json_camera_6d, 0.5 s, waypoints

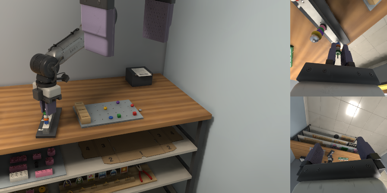R -18 -75 343, -8 90 43, -62 29 -73, 94. L -358 48 1027, -8 90 43, 81 32 -50, 17. Base. Camera 610, 8 -90 -43
{"right": {"position": [-0.018, -0.075, 0.343], "rotation": [0.779, 0.327, -0.535, -0.622, 0.293, -0.726], "gripper": 0.094}, "left": {"position": [-0.358, 0.048, 1.027], "rotation": [0.585, -0.310, 0.749, 0.807, 0.315, -0.500], "gripper": 0.017}, "base": [0.000, 0.000, 0.000]}

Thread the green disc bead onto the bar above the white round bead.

{"right": {"position": [-0.018, -0.075, 0.343], "rotation": [0.779, 0.328, -0.535, -0.622, 0.293, -0.726], "gripper": 0.094}, "left": {"position": [-0.358, 0.050, 1.028], "rotation": [0.585, -0.307, 0.751, 0.807, 0.315, -0.500], "gripper": 0.028}, "base": [0.000, 0.000, 0.000]}
